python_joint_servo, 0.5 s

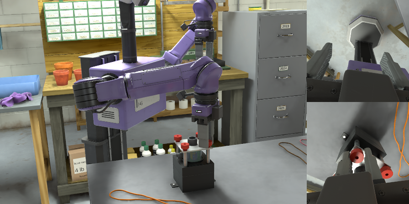R joints 114 58 78 93 -36 -120 76, 525 -313 148, 0 0 -100, -2 -100 0, 26. L joints 153 47 74 112 94 130 -161, 324 154 322, 0 0 -100, 0 -100 0, 94. Torso joints 684. Base. Camera 919 -1254 550, -50 83 -26, 86 51 -4
right.servo_j([1.988, 1.014, 1.356, 1.618, -0.627, -2.098, 1.329])
right.gripper.move(0.026)
left.servo_j([2.669, 0.815, 1.299, 1.963, 1.643, 2.266, -2.808])
left.gripper.move(0.094)
torso.move(0.684)
base.move(0.000, 0.000, 0.000)

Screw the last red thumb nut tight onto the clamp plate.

right.servo_j([1.979, 0.995, 1.359, 1.596, -0.631, -2.095, 1.325])
right.gripper.move(0.000)
left.servo_j([2.668, 0.814, 1.299, 1.963, 1.643, 2.264, -2.807])
